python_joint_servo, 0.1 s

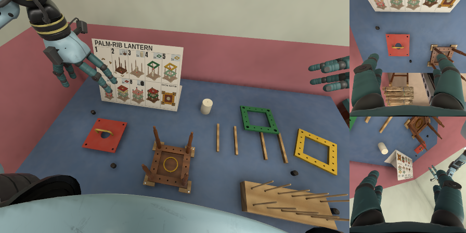R joints 50 78 -25 98 -45 90 70, 434 -283 379, 9 82 -57, -75 43 50, 112, tips 19 -66 131, 19 66 131, -19 66 131, -19 -66 131. L joints 103 75 -78 118 -75 110 -44, 381 308 316, 0 0 -100, 0 -100 0, 112, tips 19 66 131, 19 -66 131, -19 -66 131, -19 66 131. Torso joints 692. Base. Camera 122 10 599, 54 10 -84, 17 -98 0
right.servo_j([0.864, 1.358, -0.431, 1.706, -0.780, 1.564, 1.222])
right.gripper.move(0.112)
right.move_thumb(0.019, -0.066, 0.131)
right.move_index(0.019, 0.066, 0.131)
right.move_middle(-0.019, 0.066, 0.131)
right.move_ring(-0.019, -0.066, 0.131)
left.servo_j([1.800, 1.317, -1.368, 2.064, -1.308, 1.913, -0.771])
left.gripper.move(0.112)
left.move_thumb(0.019, 0.066, 0.131)
left.move_index(0.019, -0.066, 0.131)
left.move_middle(-0.019, -0.066, 0.131)
left.move_ring(-0.019, 0.066, 0.131)
torso.move(0.692)
base.move(0.000, 0.000, 0.000)

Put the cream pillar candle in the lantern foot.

right.servo_j([1.191, 1.001, -0.782, 1.532, -0.840, 1.609, 1.037])
left.servo_j([1.802, 1.317, -1.366, 2.063, -1.305, 1.916, -0.772])
torso.move(0.691)
